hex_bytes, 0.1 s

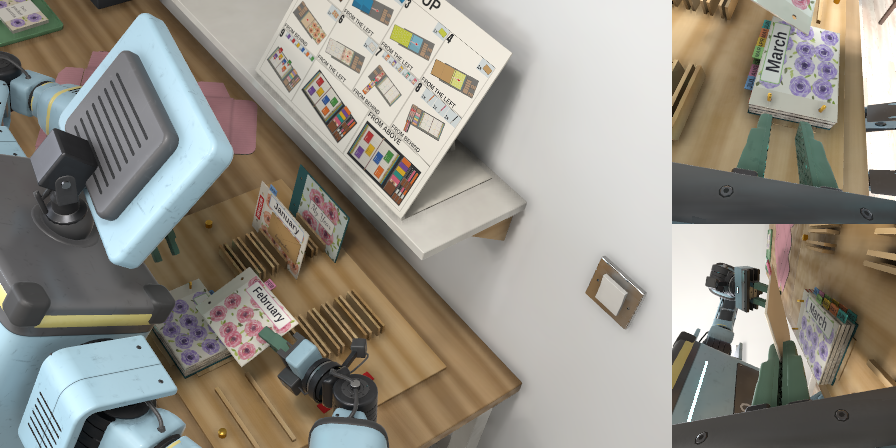R 18 1254 936, -66 20 72, 37 93 8, 1. L -178 1290 1137, 42 69 -59, -82 1 -57, 24. Base. Camera 1380, 7 72 69, 99 -10 0

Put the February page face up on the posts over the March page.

77F83A8FD8257F3913FFF800800800800800800C77800800800
